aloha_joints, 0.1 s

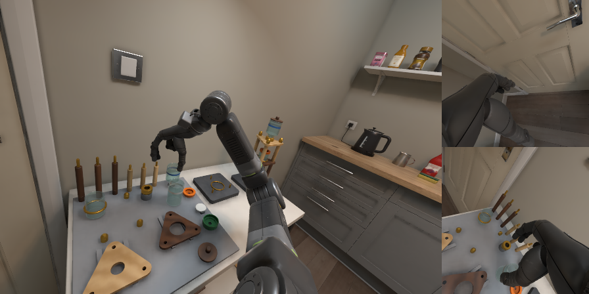R joints 40 78 21 112 82 -102 18, 425 -460 232, 0 1 -100, 100 0 0, 70, tips 15 4 125, 24 89 126, 7 90 125, -10 40 66, -22 39 60. L joints 124 16 -53 77 64 -115 50, 569 79 383, 0 0 -100, -100 0 0, 96, tips 15 12 123, 21 -106 124, 4 -106 125, -13 -107 122, -28 -104 102. Torso joints 129. Base. Head -68 17. Camera 164 -89 495, 27 -89 -38, -90 -37 24
[2.160, 0.278, -0.931, 1.348, 1.117, -2.006, 0.869, 1.00, 0.015, 0.012, 0.123, 0.021, -0.106, 0.124, 0.004, -0.106, 0.125, -0.013, -0.107, 0.122, -0.028, -0.104, 0.102, 0.706, 1.359, 0.361, 1.951, 1.439, -1.789, 0.309, 0.73, 0.015, 0.004, 0.125, 0.024, 0.089, 0.126, 0.007, 0.090, 0.125, -0.010, 0.040, 0.066, -0.022, 0.039, 0.060, 0.129, 0.000, 0.000, 0.000, -1.189, 0.297]

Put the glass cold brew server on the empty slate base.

[2.160, 0.277, -0.932, 1.348, 1.117, -2.006, 0.870, 1.00, 0.015, 0.012, 0.123, 0.021, -0.106, 0.124, 0.004, -0.106, 0.125, -0.013, -0.107, 0.122, -0.028, -0.104, 0.102, 0.498, 1.249, 0.545, 1.908, 1.328, -1.781, 0.163, 0.73, 0.015, 0.004, 0.125, 0.024, 0.089, 0.126, 0.007, 0.090, 0.125, -0.010, 0.040, 0.066, -0.021, 0.039, 0.060, 0.129, 0.000, 0.000, 0.000, -1.186, 0.298]
